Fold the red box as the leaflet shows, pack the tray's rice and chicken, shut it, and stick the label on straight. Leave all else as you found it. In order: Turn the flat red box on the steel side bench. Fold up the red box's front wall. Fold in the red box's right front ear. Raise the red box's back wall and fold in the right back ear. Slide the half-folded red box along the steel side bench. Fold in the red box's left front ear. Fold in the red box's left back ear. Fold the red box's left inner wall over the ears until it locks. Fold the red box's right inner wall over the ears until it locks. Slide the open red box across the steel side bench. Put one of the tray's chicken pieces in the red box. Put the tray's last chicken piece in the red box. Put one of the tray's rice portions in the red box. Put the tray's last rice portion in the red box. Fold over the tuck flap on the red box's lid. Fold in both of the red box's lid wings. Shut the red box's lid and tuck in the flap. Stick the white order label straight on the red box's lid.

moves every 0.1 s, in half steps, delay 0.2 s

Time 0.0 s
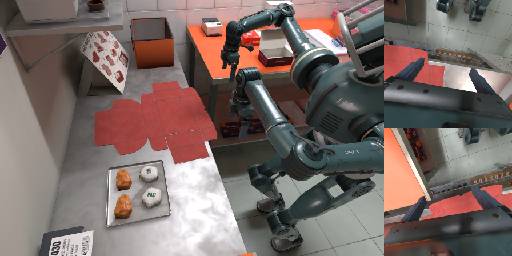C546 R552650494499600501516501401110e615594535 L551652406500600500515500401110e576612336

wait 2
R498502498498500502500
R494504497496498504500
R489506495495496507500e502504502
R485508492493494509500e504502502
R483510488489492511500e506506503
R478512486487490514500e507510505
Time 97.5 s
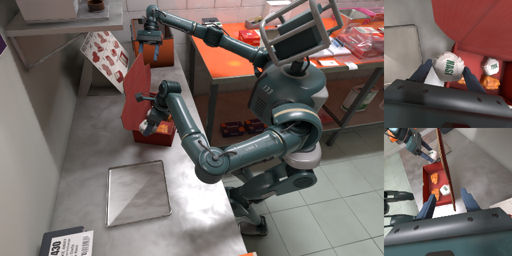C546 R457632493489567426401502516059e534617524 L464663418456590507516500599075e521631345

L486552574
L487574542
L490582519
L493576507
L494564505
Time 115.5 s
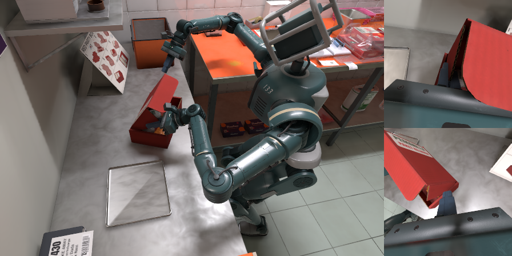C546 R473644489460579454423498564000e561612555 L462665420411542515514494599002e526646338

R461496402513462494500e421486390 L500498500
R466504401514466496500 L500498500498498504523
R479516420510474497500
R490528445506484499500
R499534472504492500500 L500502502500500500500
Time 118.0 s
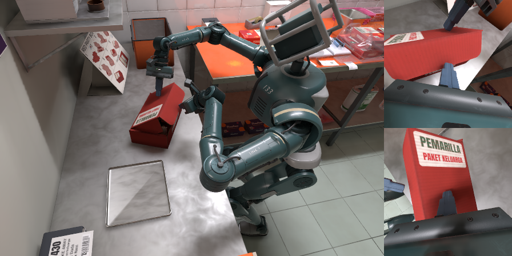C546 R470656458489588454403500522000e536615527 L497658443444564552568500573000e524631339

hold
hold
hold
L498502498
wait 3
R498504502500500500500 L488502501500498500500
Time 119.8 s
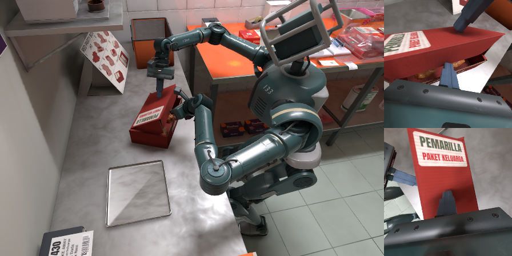C546 R471658458489588454402500522000e536615528 L486668444444564552568500573000e523638340

R508518499 L506502499
R508520499 L508500497e502494498
R508518499 L510500497
hold
L502500500
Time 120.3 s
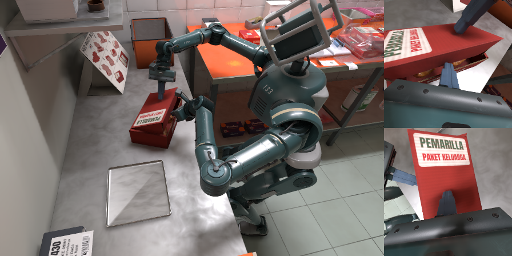C546 R472661458489588454402499522000e537617530 L488669443444564552568500573000e524638340

R502508500
hold
L500498500
L513496490
L524492479500500500500
R504512500 L527494455498502498500
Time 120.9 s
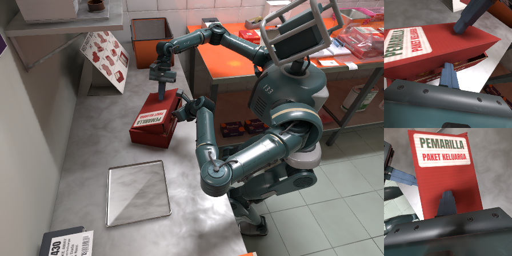C546 R473662458489588454402500522000e537617530 L489669443444564552568500573000e524638339

R506518499 L522498431493506495513
R508522499 L507502407491510491500
R506522499500498500500 L496504392489514489521e583474414
R506522499 L487506387489516489500
R504520500 L479508388489516489507
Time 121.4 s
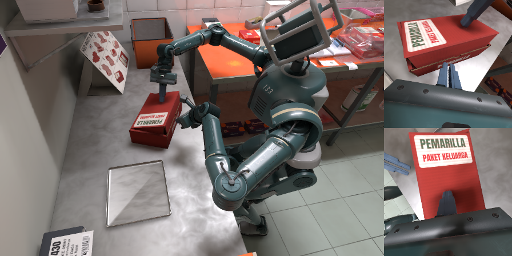C546 R474664458489588454402500522000e537618531 L493668428448568551571500571009e534636326

R504520500 L469510391489518489500
R504520500 L462512394487520489503
R502520500e500498500 L458514396487520489500
R502520500 L459514404489518491500
R502518500 L467512427491514495500
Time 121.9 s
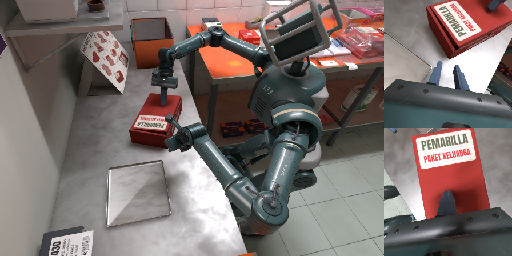C546 R475669458490588454402499521000e537620531 L486670398463578551581500559028e553633311

R502518500 L478508452494510497500
L490504479496504498500
L497500494498500500503
hold
L500500500
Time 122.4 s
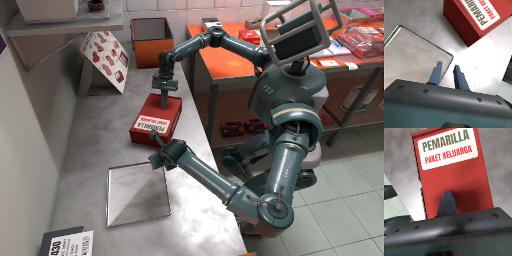C546 R475672458489588454402499521000e537621532 L479672381472583549587500550028e555633310

hold
hold
R502492500 L490498485494502501500
R500478504 L478494464489502505500
R487458514 L458488434479502510500
R475448527500500500520 L443486406470504516500
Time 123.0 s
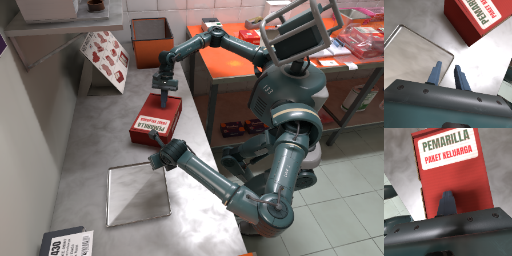C546 R475672458490588454402500521000e537620531 L478672380472584547587501550031e555633310

R464442538 L431482387464506518500e491486507
R459442545500500500522 L426480378462506520500e489484507
R466454538 L423478376460506521500
R479470525 L423480376458506521500
R489484511 L427484375458506521500
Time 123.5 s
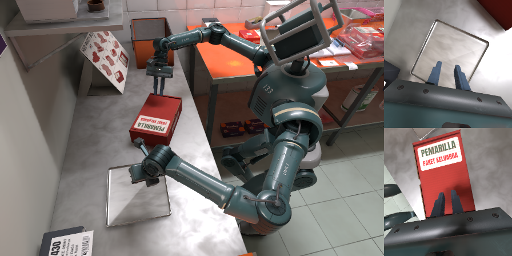C546 R468658466490588454402500521021e537616530 L462668355461588525587526542031e553630311

L433490373460504521500
L448510379464504520500
L463528391470504518500
L478528418479502512500
L488520449487502508500
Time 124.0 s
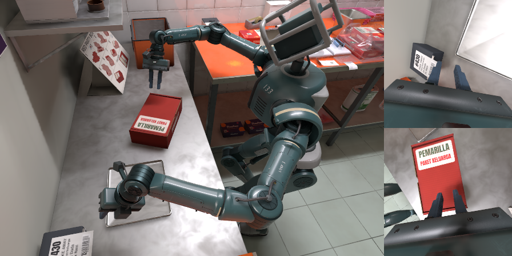C546 R465654469490588454402500521025e537615529 L444665322445583496581554523031e549630314

L495512476
hold
hold
hold
hold
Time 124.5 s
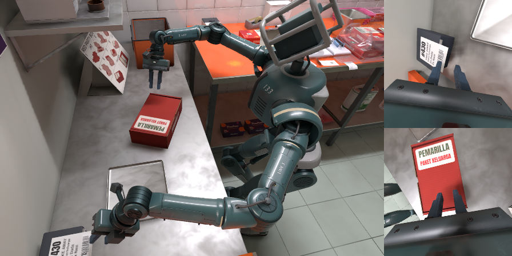C546 R465654469490588454402500521025e537615529 L441670309440579488577561516031e549632313

hold
R498502500
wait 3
L488506499498500500500
L473510495498502500500
L465512494
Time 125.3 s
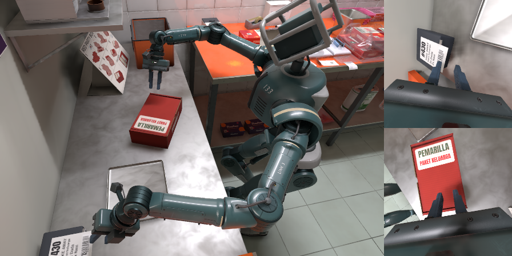C546 R465654469490588454402500521025e536615528 L441670309440579488577561516031e549632313

L463508492500500500491
L467498494
L473490495500500500486
L479486496
L482490498
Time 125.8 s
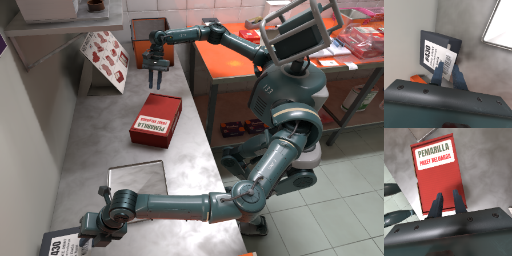C546 R465654469490588454402500521025e536615528 L433672308440579488578561515022e541633319

L492492499
hold
hold
L500500500500500502488
hold
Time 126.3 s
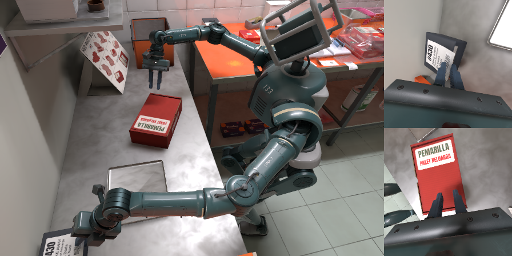C546 R465654469490588454402500521025e536615528 L429669307440579488578561515012e537632322

L502500500500500500500
hold
hold
L504504500
hold
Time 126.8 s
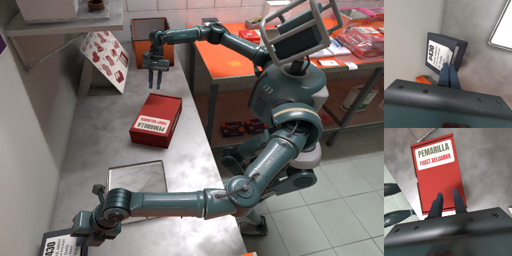C546 R465654469490588454402500521025e536615528 L429669307439578488577563515002e538632322

hold
L502490500
L502472500
L502454500
L498436502500500500500
L501420512498500504500e502464500
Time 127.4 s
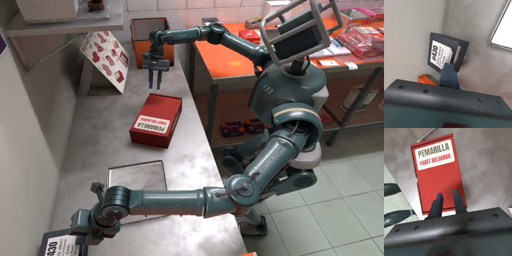C546 R465655469490588454402500521025e536615528 L429666307439578488577562515000e537631322

L507410527499500506500
L519432562500504504500
L527466598500510502500
L534490617500512502500
L536498625500510502500
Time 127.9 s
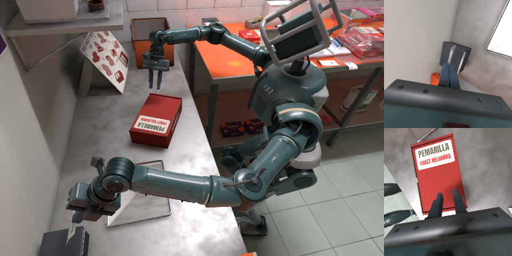C546 R465654469490588454402500521025e536615528 L432646317436576489575565513000e539624322

L537502627500510502500
L536502625500510502500
L536502625500510502500
L536502625500510502500e487490512
L536502625502512502500e480486518
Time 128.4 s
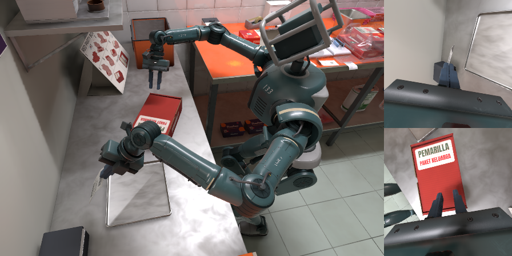C546 R465654469490588454402500521025e536615528 L442645350434575495575566505000e543624318

L536500625502512502500
L534500623500510502500
L534502623500510502500
L536502625500510502500
L536500625500510502500
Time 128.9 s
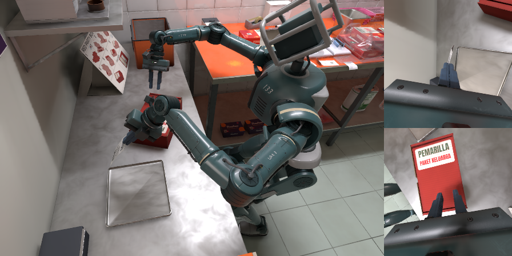C546 R465654469490588454402500521025e536615528 L452645383432573501573568498000e537622324

L536500623500512502500e457478563
L536500625500512500500
L536500623502510502500
L536500623502510502500
L536500623500510502500
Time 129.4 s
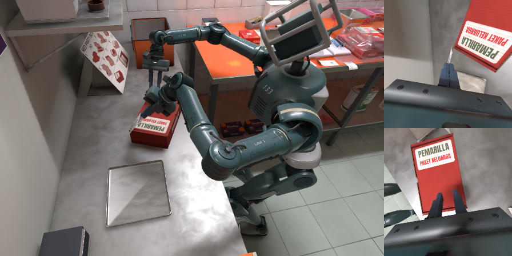C546 R465654469490588454402500521025e536615528 L462646417431572508572569491000e525617339

L534500621500510502500
L532506607500510502500
L526514584500508502500
L516524551
L506530521
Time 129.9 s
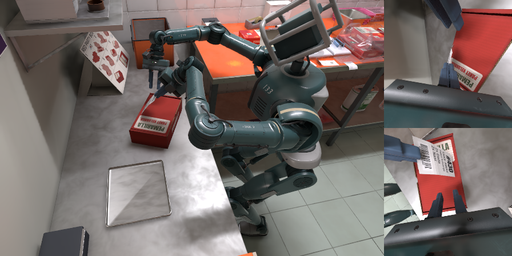C546 R465654469490588454402500521025e536615528 L472647448431571514569570485000e516615363

L500522504
hold
hold
hold
hold
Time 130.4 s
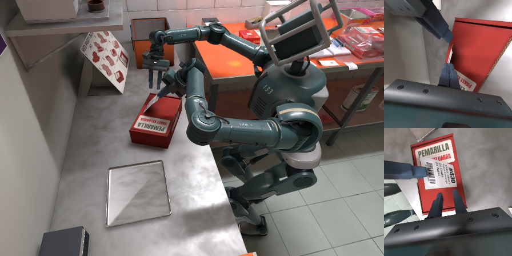C546 R465654469490588454402500521025e536615528 L473651452431571515569571484000e515617369

L508506499
L516516496
L519522494500500502500
L520526496500500504500
L520528496503500506500
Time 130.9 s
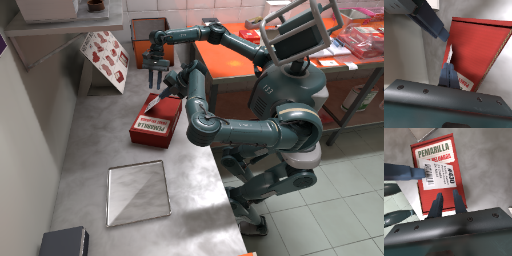C546 R465654469490588454402500521025e536615528 L475654452431571515569571484000e515618368

R500502498 L518528496503500508500
R496510486 L516528496501500508500
R493520471 L514530496501500510500
R487536453502502500500 L512532497503500512500
R483546442 L510530499503500512500
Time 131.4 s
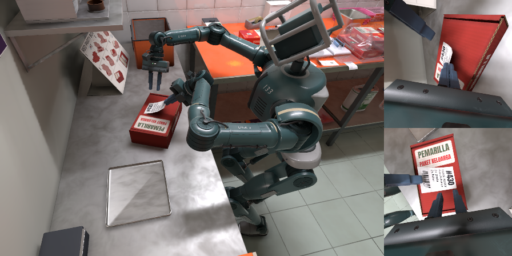C546 R465656467490588454402500521025e536616528 L480661451426566516564575485000e514621366

R489546453 L506526499501500512500e498508500
R493538473 L504522500501500510500
R496534486 L504512500
R497534490
R499532492 L500500500
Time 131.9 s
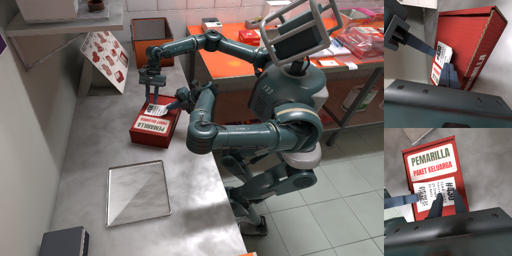C546 R461667456490589455402500522025e531620519 L482668450420558517556582487000e514625367

R499528494
R500516498
R500514498500500498500
hold
hold
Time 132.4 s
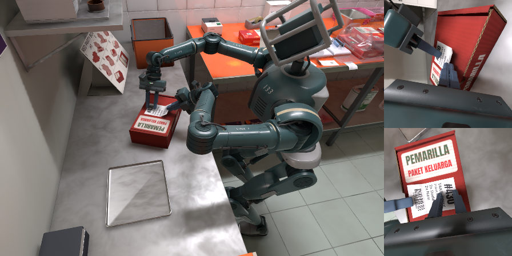C546 R461672455489588454402499522024e531623519 L482668450420558517556582487000e514625367

R500514500 L500500500500500500515
R500514502
hold
L502498500
L514494496
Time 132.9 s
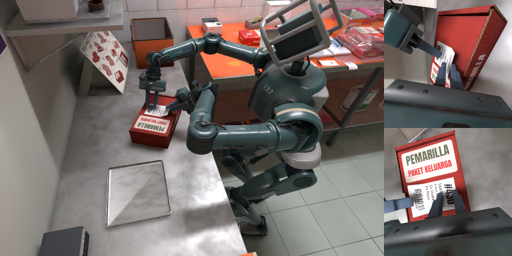C546 R461672455489588454402499522024e531623519 L482668450420558517556582487015e514626367

L525490493
L535486486500500500500
L538480478
L533472452500500498500
R500510502 L522468425499500494512
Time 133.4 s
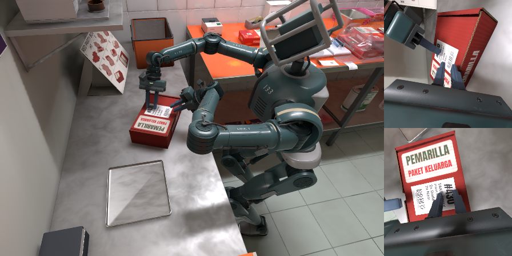C546 R461672455489588454402499522024e531623519 L487666448420557517556582487015e514624366

R502496502 L501470407496500486500
R508480501 L482476399495500476520
R528472495 L472478399495500472500
R547474491 L472480399493500475511
R561488489 L473480402493500475500e560490423
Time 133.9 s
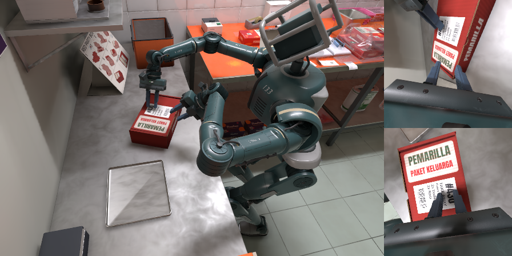C546 R462669455490588454402500522025e531622519 L490658426428567516566574485037e522620344

R563498489 L473482408495500476504
R547514491e515490526 L480486430496500482500
R528526495 L487492453497500488500
R512530499 L494496479
R504528500
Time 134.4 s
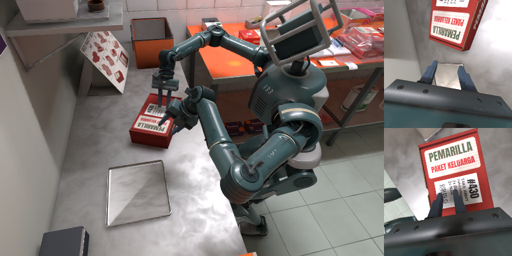C546 R476669452490588454402500522025e536618528 L483653403443581513579559482050e536619325

R502518500
hold
hold
hold
R500496504 L499494492500500498505
R503480508502500498507 L500486484500500498515
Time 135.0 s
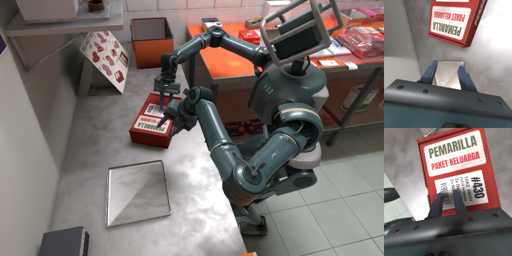C546 R477672452489588454402499522025e536620529 L483653401444582513580558482050e538619324

R510454517500502500500 L503474473
R521436528500506500519 L504468467500498500507
R535436544498516500500 L503472471
R549442555498524500515 L502482480
R557444560498526500500 L501490492
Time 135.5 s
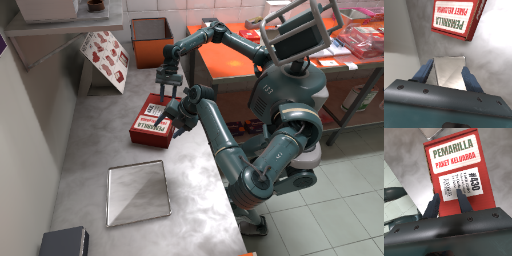C546 R481662457488588455403500525044e539616533 L483647395444582512580557482070e541619321

R559446562498526500513
R557450560498526500500e573476558
R553454554498524500506e570480548 L500500500
R541464540498516500500
R525478525500510500500
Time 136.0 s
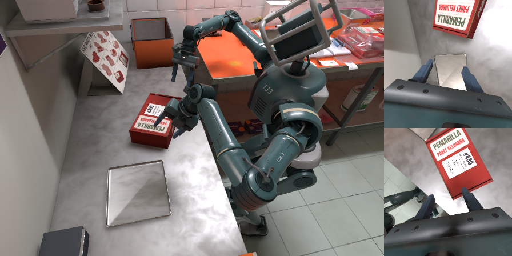C546 R496647472476587457412500548070e557608550 L483645394444582512580557482070e543618319

R512490513
hold
R500500500500500498500
hold
hold
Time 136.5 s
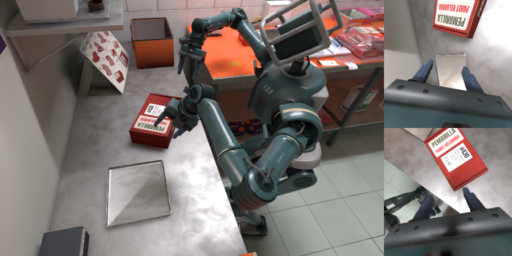C546 R501643477473587458416499554070e565607555 L483645394444582512580557482070e543618319

hold
hold
hold
hold
hold
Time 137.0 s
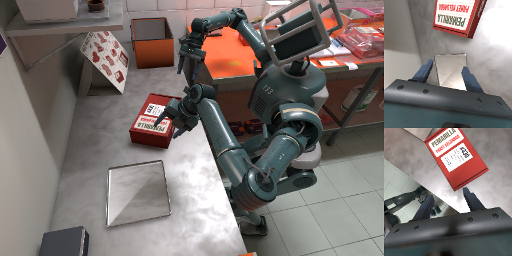C546 R501643477473587458416500554070e565607555 L483645394444582512580557482070e543618319

hold
hold
hold
hold
hold
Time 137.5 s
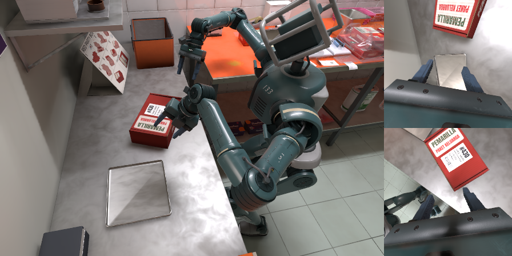C546 R501643477473587458416500554070e565607555 L483645394444582512580557482070e543618319

done
